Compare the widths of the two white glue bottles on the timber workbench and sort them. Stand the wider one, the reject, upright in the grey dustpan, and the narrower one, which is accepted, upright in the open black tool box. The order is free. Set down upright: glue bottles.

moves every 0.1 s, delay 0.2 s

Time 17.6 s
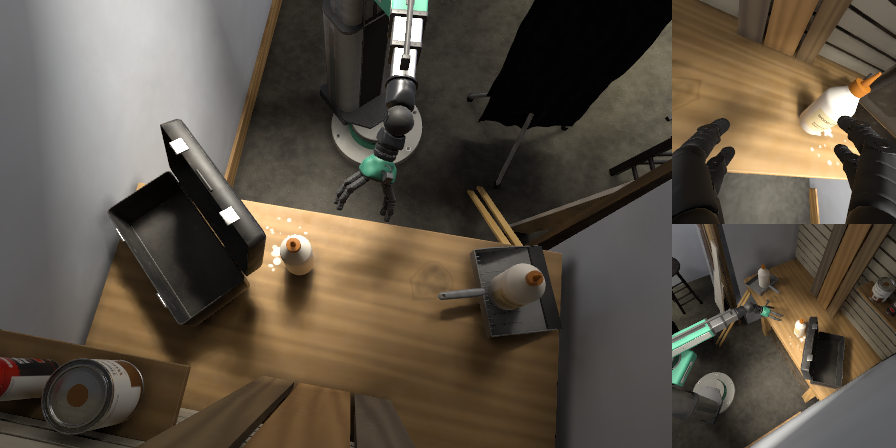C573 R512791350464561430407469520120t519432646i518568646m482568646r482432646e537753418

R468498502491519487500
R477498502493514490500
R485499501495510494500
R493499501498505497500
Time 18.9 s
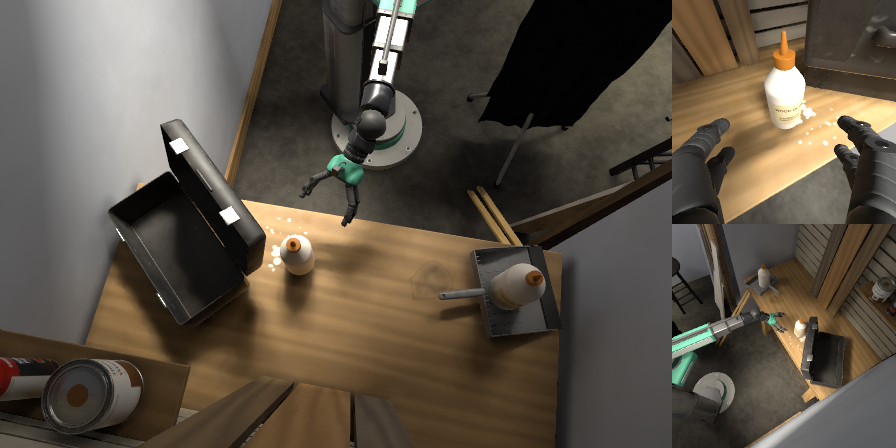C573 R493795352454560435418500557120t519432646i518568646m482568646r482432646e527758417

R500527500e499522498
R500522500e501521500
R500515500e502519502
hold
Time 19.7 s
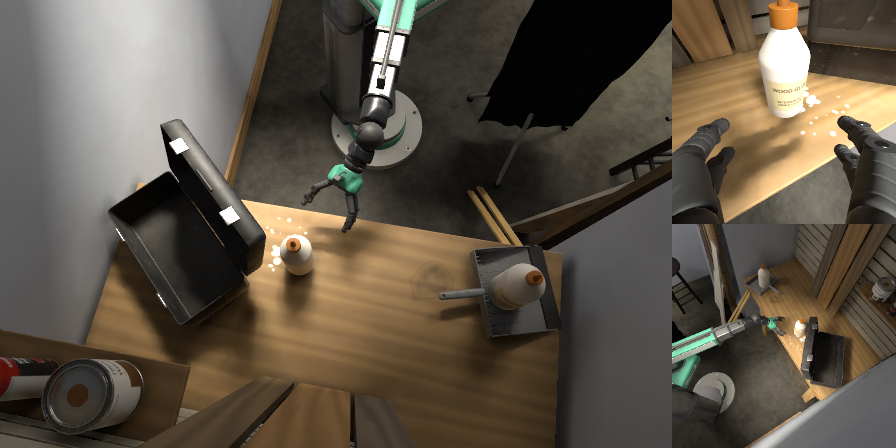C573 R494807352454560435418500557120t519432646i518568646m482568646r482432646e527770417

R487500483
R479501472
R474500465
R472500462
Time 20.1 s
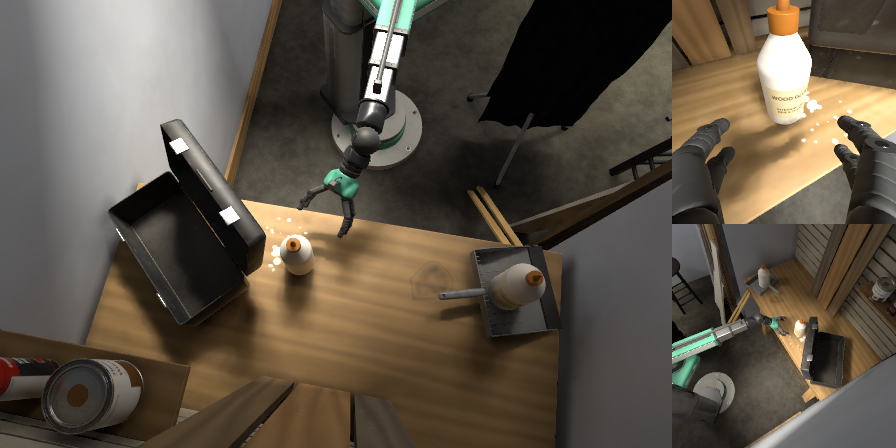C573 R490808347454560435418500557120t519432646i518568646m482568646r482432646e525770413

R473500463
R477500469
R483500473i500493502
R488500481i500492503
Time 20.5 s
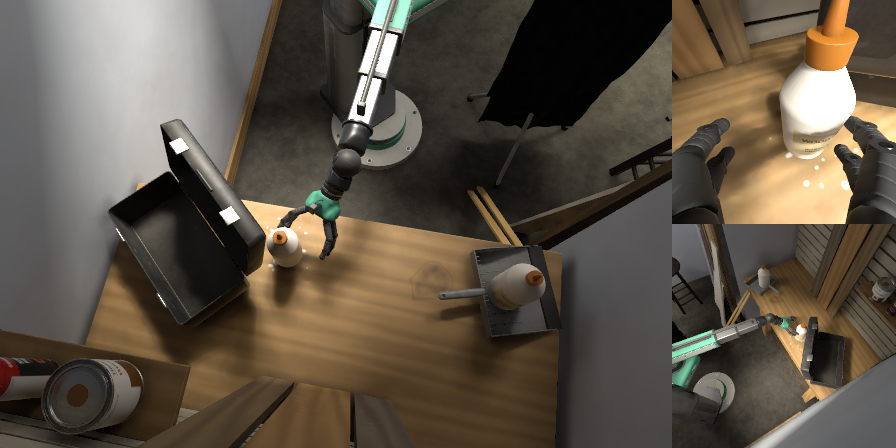C573 R477808331454560435418500558126t519432646i518574644m482568646r482432646e514770397

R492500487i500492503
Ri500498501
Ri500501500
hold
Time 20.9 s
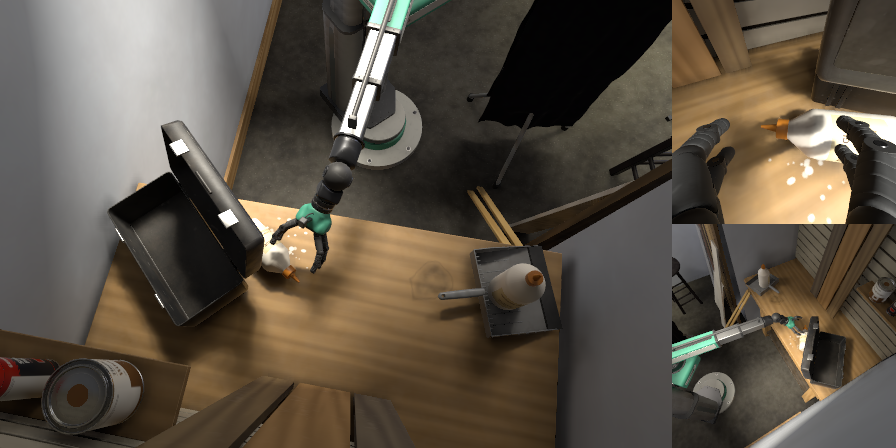C573 R473808324454560435418500558119t519432646i518566647m482569646r482432646e508770388

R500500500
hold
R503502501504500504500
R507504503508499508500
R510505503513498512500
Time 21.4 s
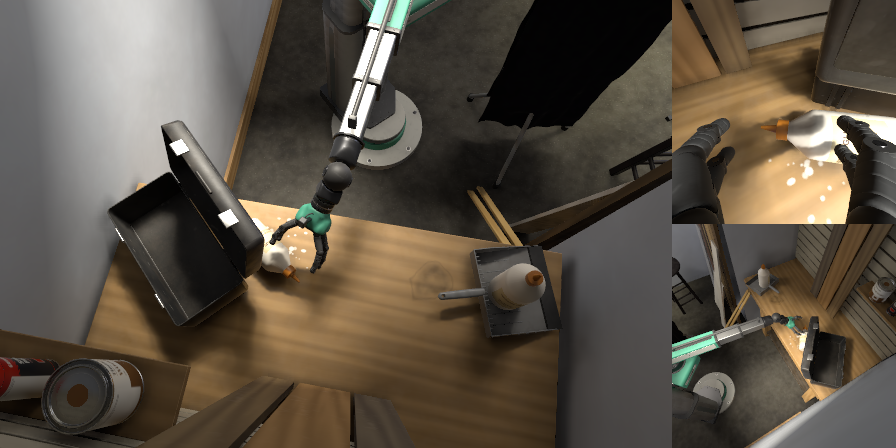C573 R473808324453561436418497557120t519432646i518568647m482568646r482432646e509770387

R511506503518497514500
R510506500521497514500
R507505498522497514500
R505504496522497513500
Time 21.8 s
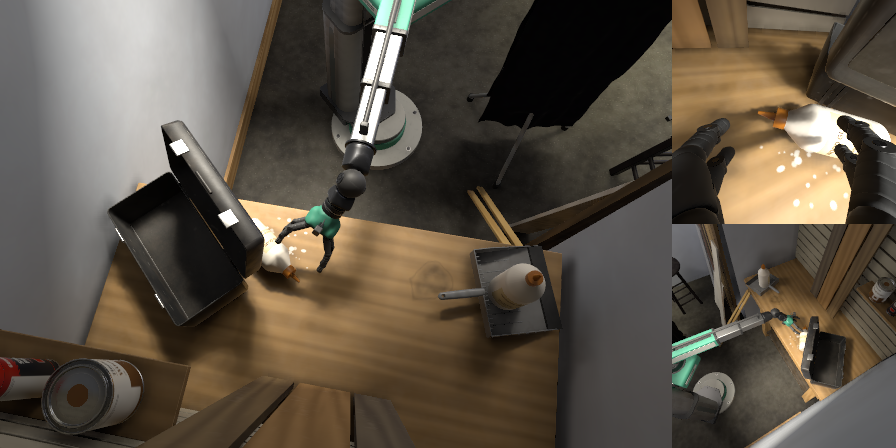C573 R477810326444564447419471551120t519432646i518568647m482568646r482432646e516771384

R504503494522496512500
R502503493523495511500
R501502492523495510500
R501501490524496508500
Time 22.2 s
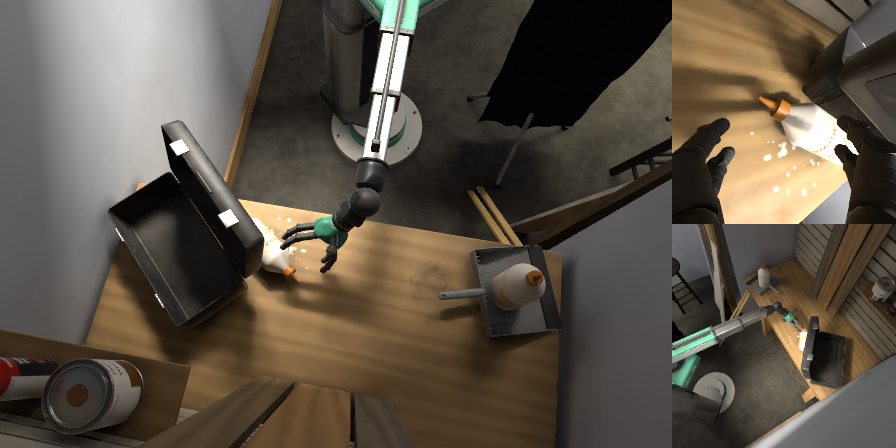C573 R478812324434567466425442531120t519432646i518568647m482568646r482432646e523770371

R500501490524496507500
R498500489525495506500
R498500489526494504500
R499501488526494502500
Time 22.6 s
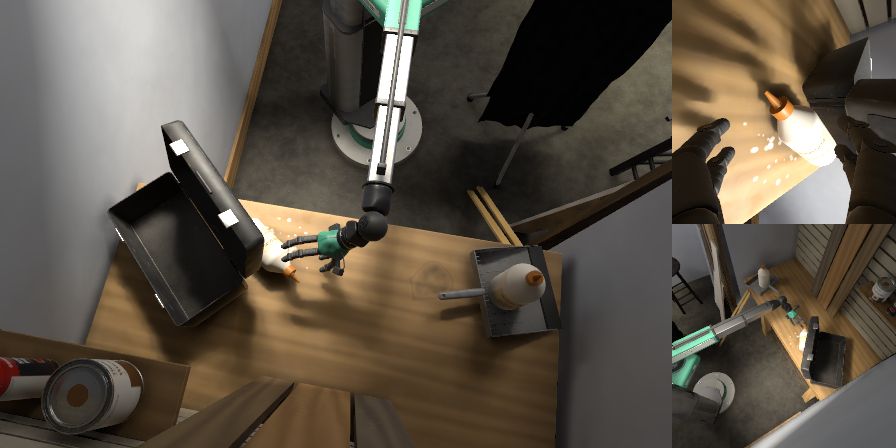C573 R478812321428568486432427501120t519432646i518568647m482568646r482432646e526770356

R498501489525494500500
R498503489525494497500
R497505488525494494500
R497507488523493491500
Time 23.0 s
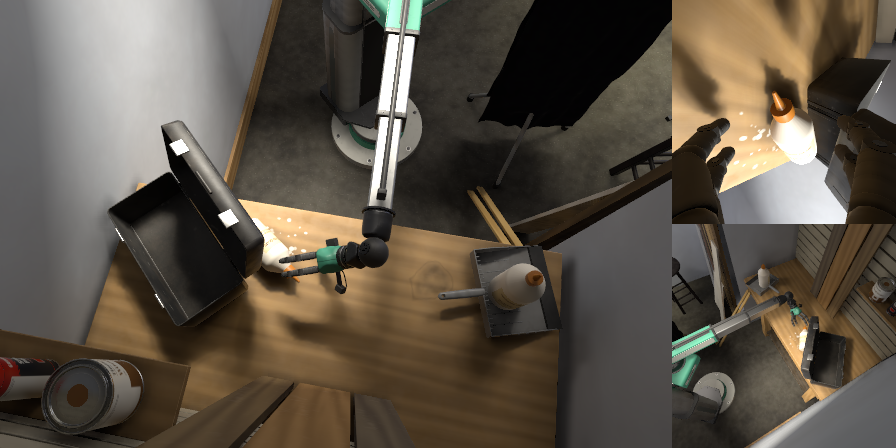C573 R477812316427568506435432466120t519432646i518568647m482568646r482432646e526770339

R497509489522493489500
R497510489519494486500
R497510489517495485500
R496508491514496486500
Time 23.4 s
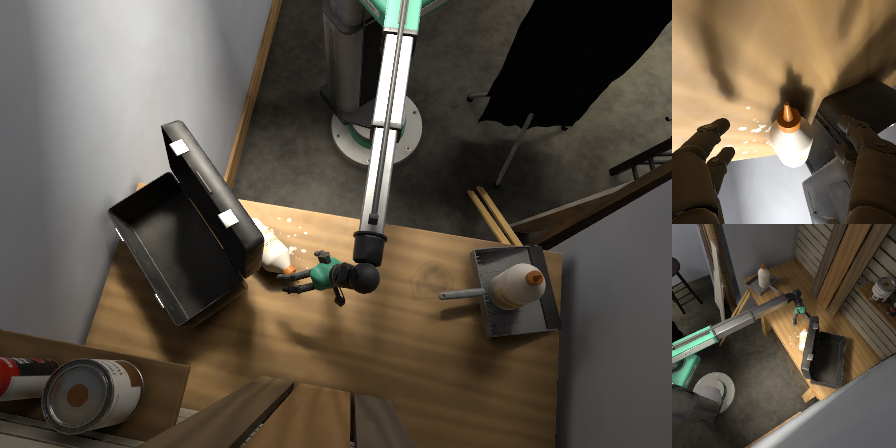C573 R477816311438574525431463438120t519432646i518568647m482568646r482432646e519771320

R497507493511497488500
R499505495508497491500
R499503497505498494500
R499501498503499497500
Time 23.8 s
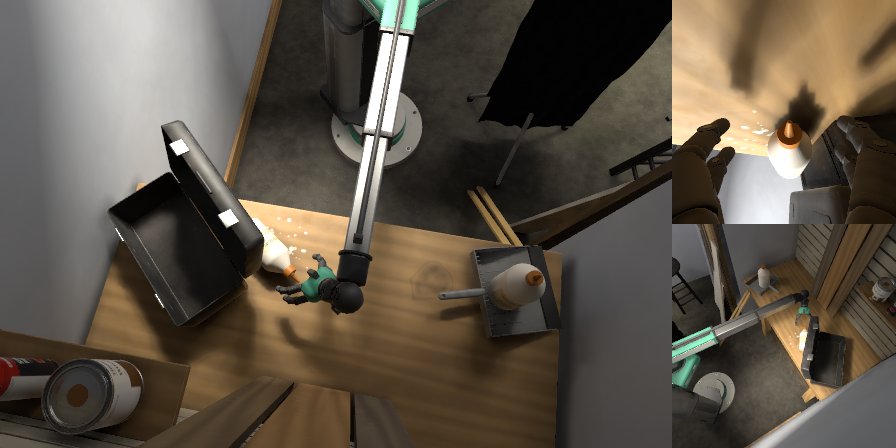C573 R476819308449579535430486430120t519432646i518568647m482568646r482432646e512770312

hold
hold
hold
R500501500
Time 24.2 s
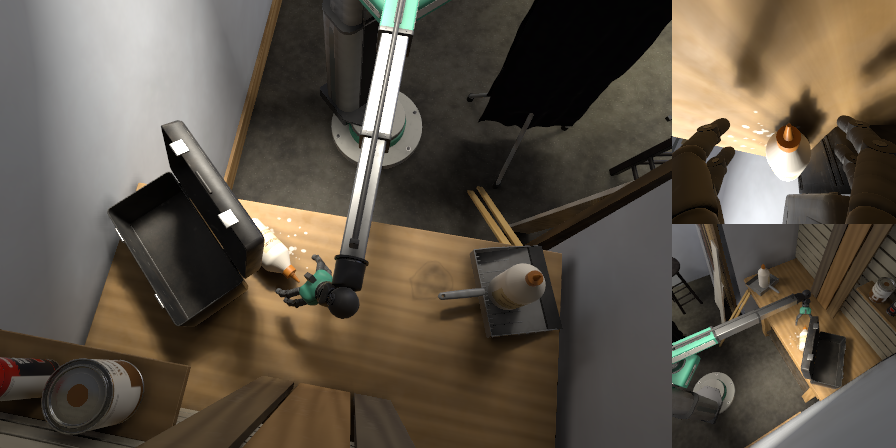C573 R476819308452580537431492429120t519432646i518568647m482568646r482432646e510770309

R500505500e500505500
R500511500e500511500
R500514500e500514500
R500511500e500511500
hold
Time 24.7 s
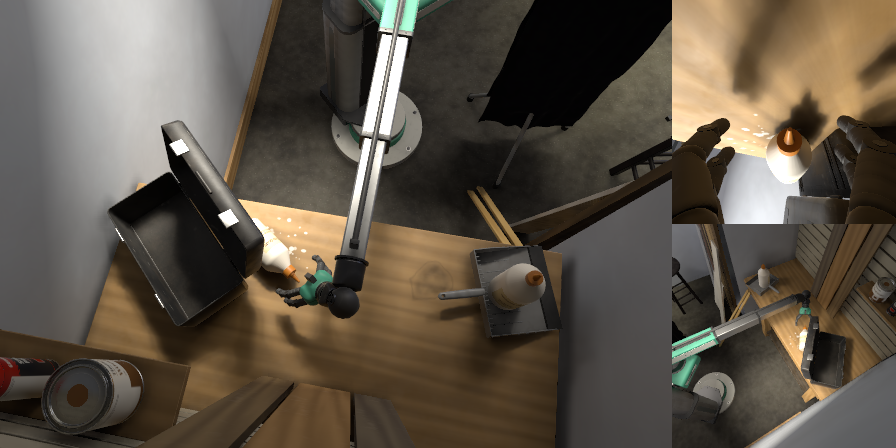C573 R476822308452580537430491429120t519432646i518568647m482568646r482432646e510773309

hold
hold
hold
R494500506
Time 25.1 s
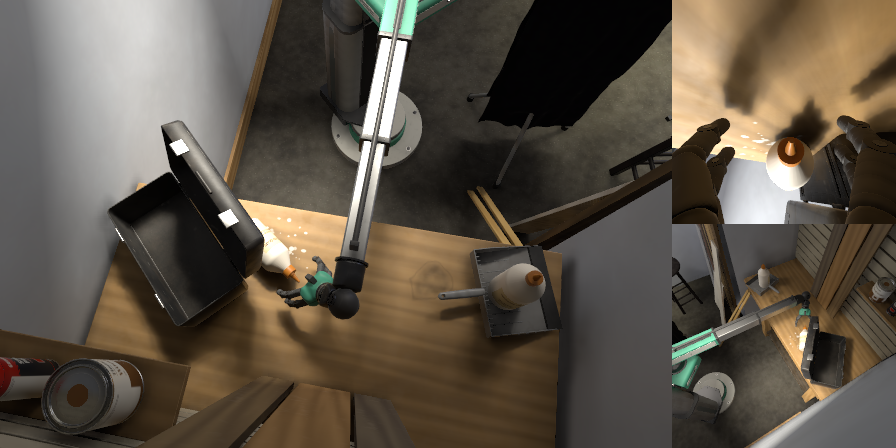C573 R476824308452580537430491429120t519432646i518568647m482568646r482432646e510776309

R486500513500499500500
R478500521
R474500525500499500500
R475500525
R478500521500499500500
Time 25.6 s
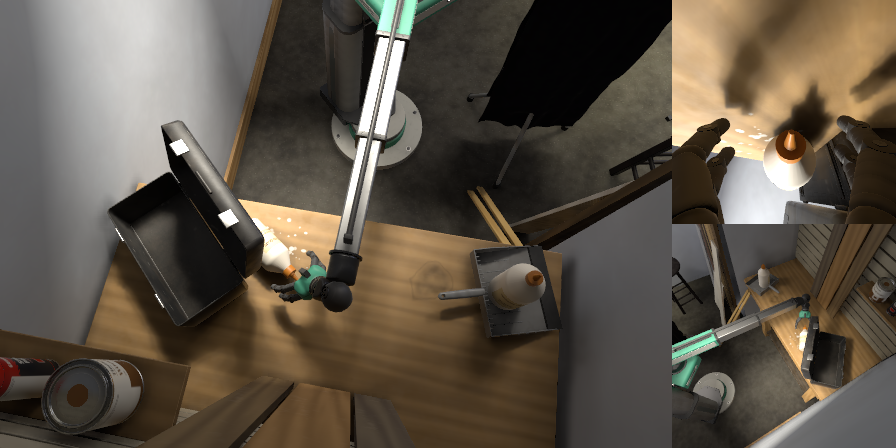C573 R470824313452580537431491428120t519432646i518568647m482568646r482432646e505776315

R482500517
R484500515
R487500512
R490500508
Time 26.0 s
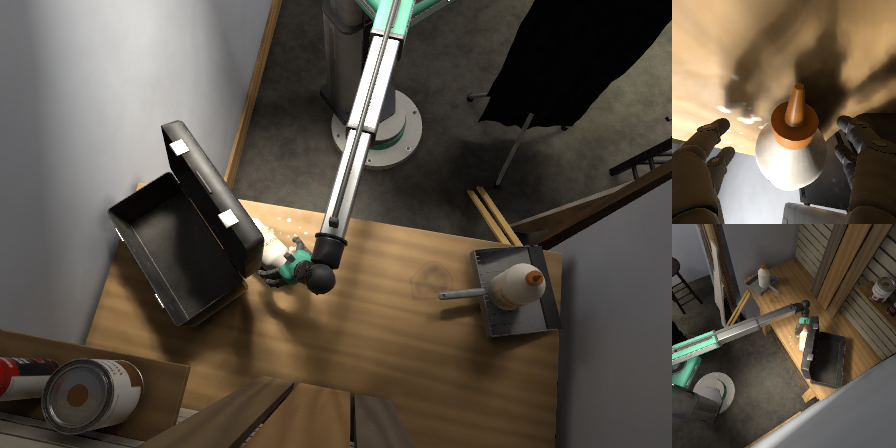C573 R459825323452580536432492427120t519432646i518568647m482568646r482432646e495776326

R493500506
R495500505
hold
hold
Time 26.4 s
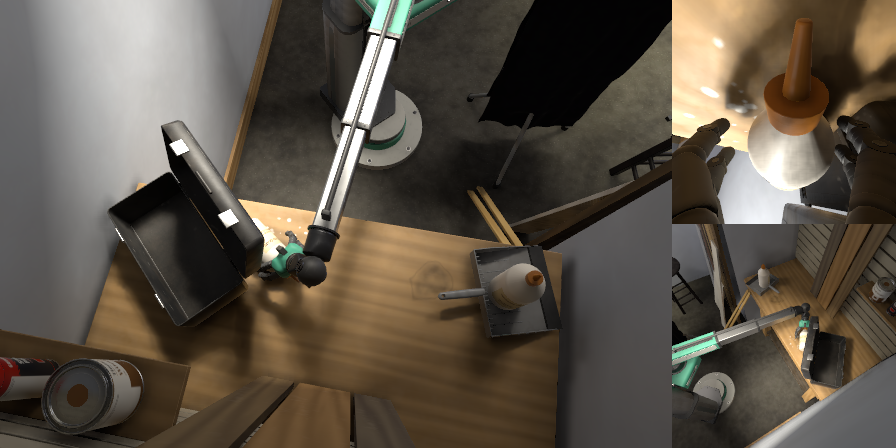C573 R456825327452580536432492427120t519432646i518568647m482568646r482432646e492776329

hold
Rt500509500i500493499m500491500r500509500
Rt500512500i500489499m500487500r500512500
Rt500511500i500489500m500488500r500512500
Rt500506500i500488500m500488500r500512500
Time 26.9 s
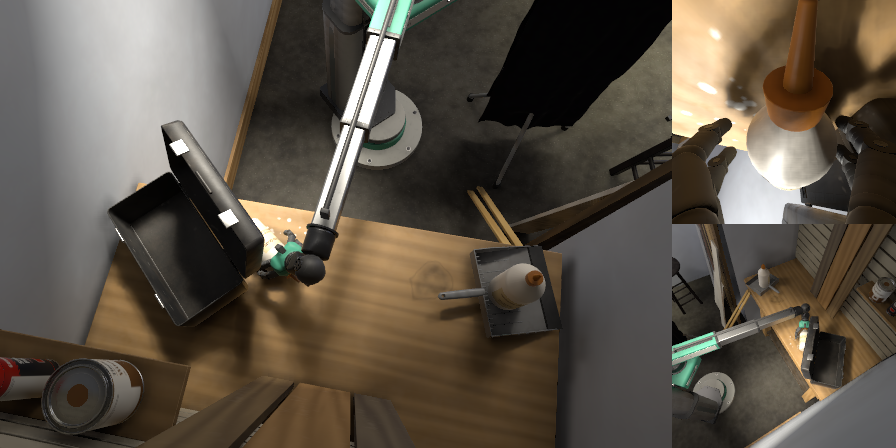C573 R455825327451580536432491427110t519437647i518563647m482563647r482437647e492776329

Rt500504500i500487500m500487500r500512500
Rt500504500i500488500m500500501r500512500
Rt500506500i500503500m500502500r500512500
Rt500508500r500501500
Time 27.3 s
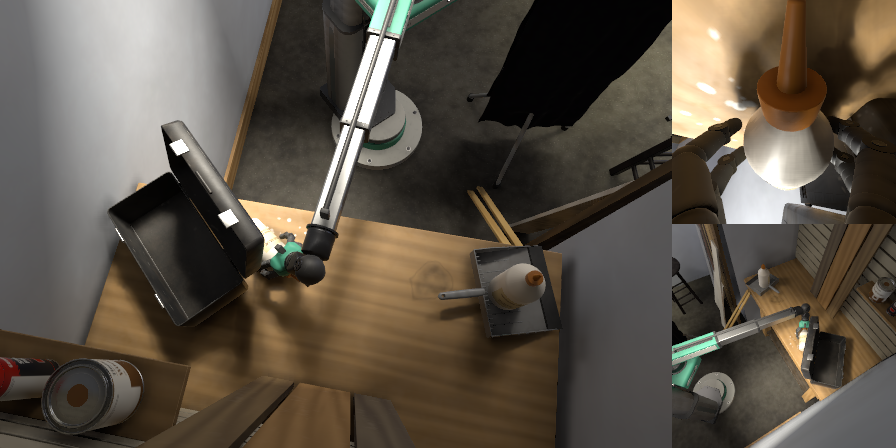C573 R455824327451580536432491427086t519447647i518549646m482552646r482453647e492776329

Rt500509500r500499500
Rt500509500
Rt500508500
hold
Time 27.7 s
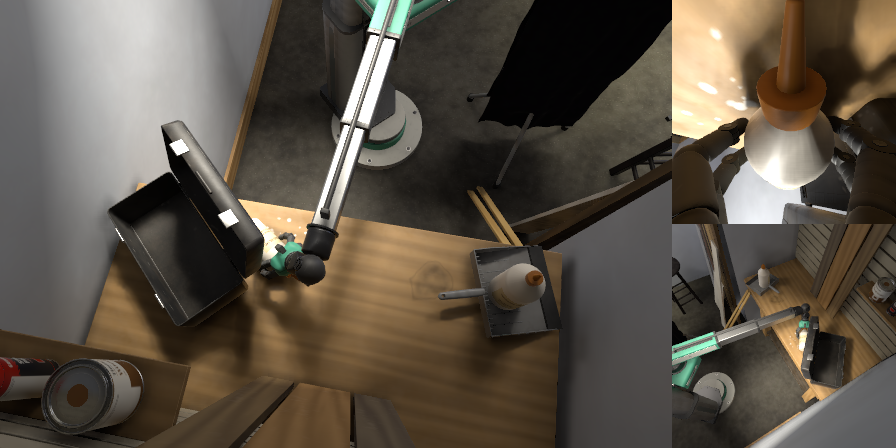C573 R455825327451580536432492427082t519456647i518554647m482555646r482455647e492776329

Rt499500500i500488501m500487501r500512500
Rt500515497i500466497m500464497r500533494
Rt500529492i500448488m500446488r500549484
Rt500534490i500447485m500444485r500553480
Ri500450486m500447486
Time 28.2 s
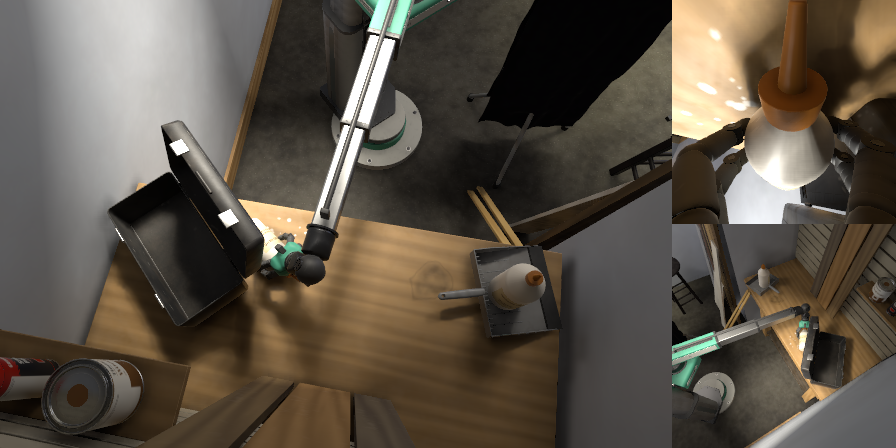C573 R455825327451580536432491427074t518459647i518549647m482551647r482457647e492776329

hold
hold
R505498500499500502500
R511497498498500504500
R519496496497500505500
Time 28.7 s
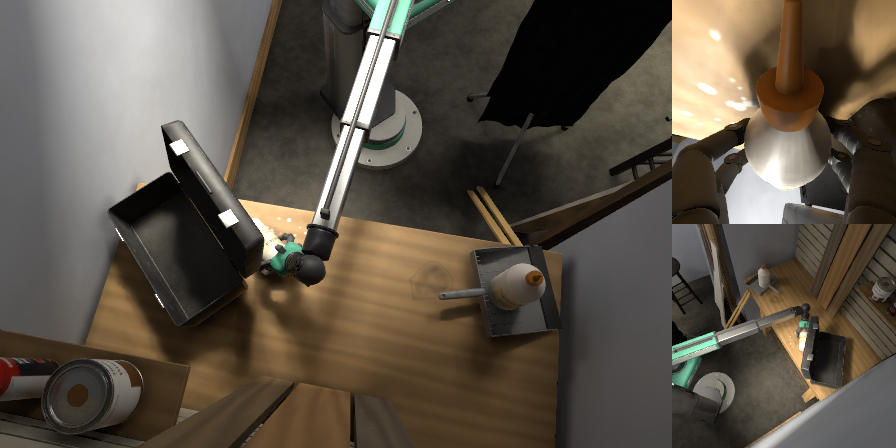C573 R456824327450579536432490427069t518461646i518546647m482549647r482459646e493776329

R525494495497500506500
R536491493496500508500
R544492491496501508500
R542494491497500505500
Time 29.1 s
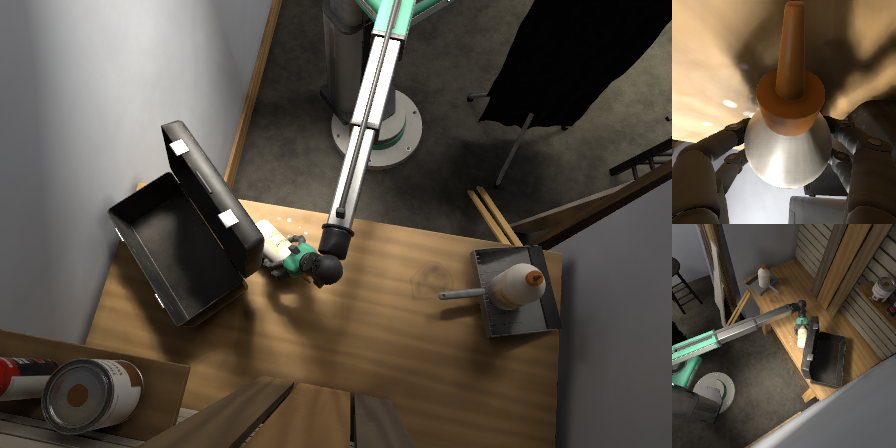C573 R464823325445577533433482428069t518461646i518546647m482549647r482459647e502776330

R533497493498500503500
R524497496
R517498497
R508499498
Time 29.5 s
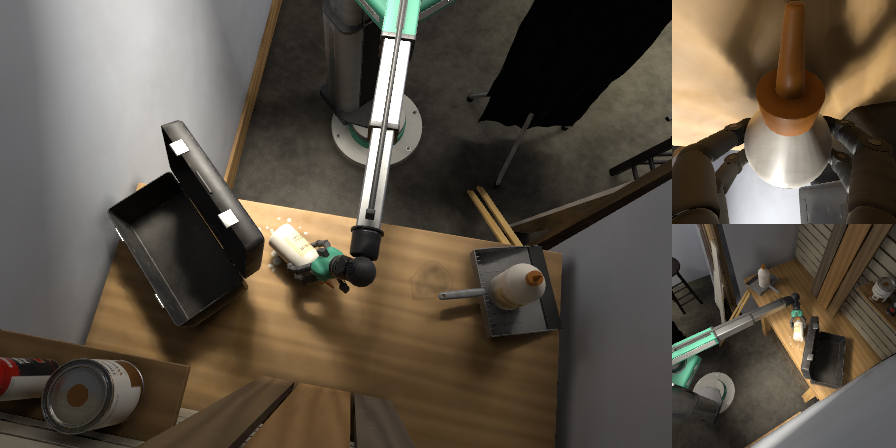C573 R480821322440575529434475429069t518461646i518546647m482548647r482459647e520775329

hold
R501498500
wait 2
R501495501
R501489501e503493500
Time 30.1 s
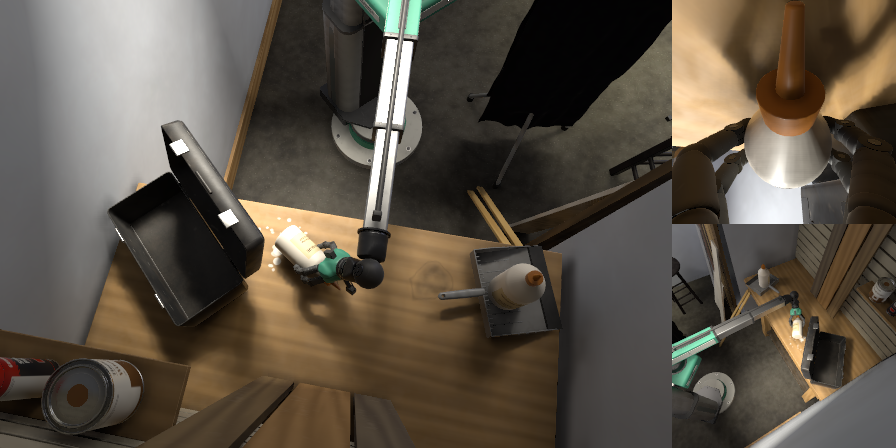C573 R483821321440575529434475429069t518461646i518546647m482548647r482459647e524775328

R501483500e503486499
R501477500e502481499
R500472500e504478499
R500467501500500501500e505478498
